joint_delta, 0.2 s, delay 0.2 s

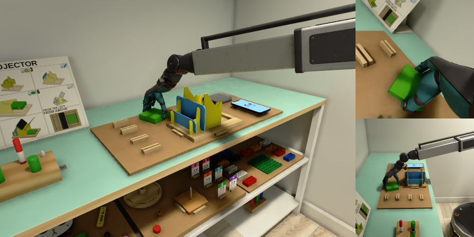R joints 14 79 293 13 -44 -13, 899 -165 798, 0 8 -100, 100 -10 0, 86, tips 15 -2 122, 21 99 120, 4 99 123, -13 99 119, -28 94 102. Torso joints 642. Base. Camera 351 541 1147, 48 -78 -39, -86 -51 -3

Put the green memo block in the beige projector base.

R507520492497480503485t500514501i500492502m500496500r501497501l500500500
